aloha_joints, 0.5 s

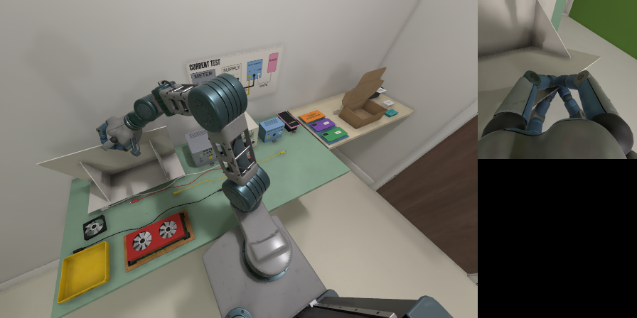R joints 4 -26 11 108 -35 12 -7, 616 354 283, 34 75 -57, 42 42 80, 2, tips 0 -10 156, 10 0 156, 0 11 157, -11 0 157. Torso joints 590. Base. Head -28 51. Camera 7 128 736, 55 -29 -78, -46 -89 0
[0.069, -0.462, 0.194, 1.877, -0.606, 0.213, -0.131, 0.01, 0.000, -0.010, 0.156, 0.010, 0.000, 0.156, 0.000, 0.011, 0.157, -0.011, 0.000, 0.157, 0.590, 0.000, 0.000, 0.000, -0.482, 0.897]

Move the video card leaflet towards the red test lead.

[0.008, -0.432, 0.263, 1.754, -0.548, 0.252, -0.081, 0.00, 0.001, 0.016, 0.139, -0.027, -0.005, 0.123, 0.003, -0.019, 0.135, 0.019, -0.006, 0.135, 0.591, 0.000, 0.000, 0.000, -0.480, 0.897]
